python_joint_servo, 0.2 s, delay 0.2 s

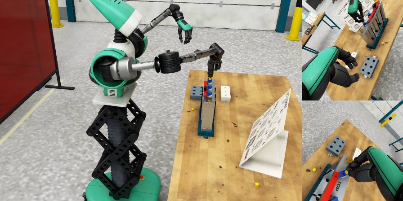R joints 106 6 -104 63 134 -56 -45, 499 139 260, 0 3 -100, -2 100 3, 0, tips 14 42 124, 24 50 126, 6 51 123, -10 41 61, -21 40 55. L joints 147 110 -106 115 106 -96 -21, 313 427 358, 0 0 -100, -82 58 0, 18, tips 15 -30 124, 24 -63 125, 6 -63 125, -10 -40 66, -21 -39 59. Torso joints 344. Base. Camera 467 -1554 1012, -16 86 -49, 98 18 0
right.servo_j([1.846, 0.097, -1.814, 1.096, 2.344, -0.974, -0.792])
right.gripper.move(0.000)
right.move_thumb(0.014, 0.042, 0.124)
right.move_index(0.024, 0.050, 0.126)
right.move_middle(0.006, 0.051, 0.123)
right.move_ring(-0.010, 0.041, 0.061)
right.move_little(-0.021, 0.040, 0.055)
left.servo_j([2.563, 1.918, -1.853, 2.006, 1.849, -1.674, -0.363])
left.gripper.move(0.018)
left.move_thumb(0.015, -0.030, 0.124)
left.move_index(0.024, -0.063, 0.125)
left.move_middle(0.006, -0.063, 0.125)
left.move_ring(-0.010, -0.040, 0.066)
left.move_little(-0.021, -0.039, 0.059)
torso.move(0.344)
base.move(0.000, 0.000, 0.000)

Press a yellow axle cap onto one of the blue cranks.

right.servo_j([1.846, 0.094, -1.807, 1.093, 2.338, -0.993, -0.784])
right.gripper.move(0.004)
right.move_thumb(0.015, 0.037, 0.124)
right.move_index(0.024, 0.056, 0.126)
right.move_middle(0.007, 0.056, 0.125)
right.move_ring(-0.010, 0.041, 0.063)
right.move_little(-0.021, 0.040, 0.057)
left.servo_j([2.564, 1.916, -1.853, 2.003, 1.850, -1.675, -0.363])
base.move(0.000, 0.000, 0.001)
